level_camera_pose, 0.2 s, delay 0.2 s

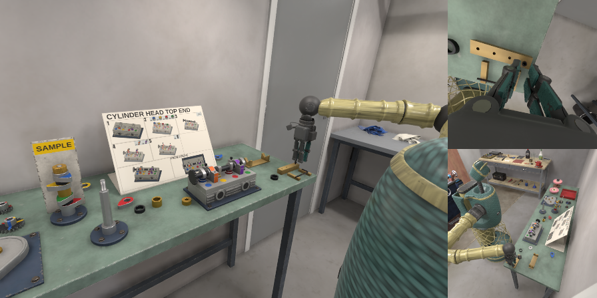R 364 393 996, -1 100 0, 79 1 61, 19. Base. Camera 456, 2 35 94, 100 -5 0
R591598499499600500579501561019 B500500500

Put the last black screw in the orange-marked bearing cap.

R591600499
